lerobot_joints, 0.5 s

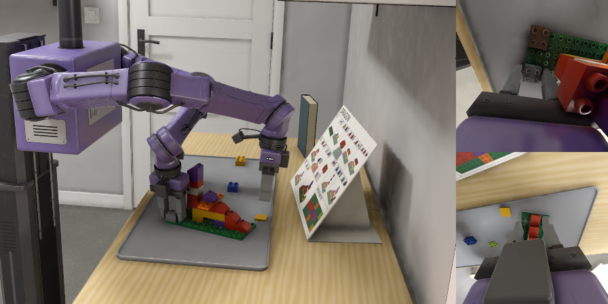R joints 103 14 60 64 -36 -90 65, 591 -95 119, -8 0 -100, 6 -100 0, 42. L joints 80 -2 77 93 42 109 136, 348 -80 31, 5 20 -98, 96 -28 -1, 42. Torso joints 703. Base. Camera 688 -1427 655, -14 94 -31, 99 15 3
{"right_j1.pos": 102.9, "right_j2.pos": 14.3, "right_j3.pos": 59.6, "right_j4.pos": 64.3, "right_j5.pos": -36.2, "right_j6.pos": -90.2, "right_j7.pos": 65.2, "right_grip.pos": 44, "left_j1.pos": 79.7, "left_j2.pos": -2.4, "left_j3.pos": 76.8, "left_j4.pos": 93.0, "left_j5.pos": 42.1, "left_j6.pos": 109.4, "left_j7.pos": 136.2, "left_grip.pos": 44, "t1.pos": 703.3, "forward.pos": 0.0, "left.pos": 0.0, "turn_left.pos": 0.0}

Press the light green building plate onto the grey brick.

{"right_j1.pos": 96.0, "right_j2.pos": 0.3, "right_j3.pos": 59.4, "right_j4.pos": 49.0, "right_j5.pos": -29.6, "right_j6.pos": -93.7, "right_j7.pos": 71.8, "right_grip.pos": 44, "left_j1.pos": 86.5, "left_j2.pos": -3.7, "left_j3.pos": 78.5, "left_j4.pos": 98.7, "left_j5.pos": 44.7, "left_j6.pos": 114.0, "left_j7.pos": 131.0, "left_grip.pos": 44, "t1.pos": 703.7, "forward.pos": 0.0, "left.pos": 0.0, "turn_left.pos": 0.0}
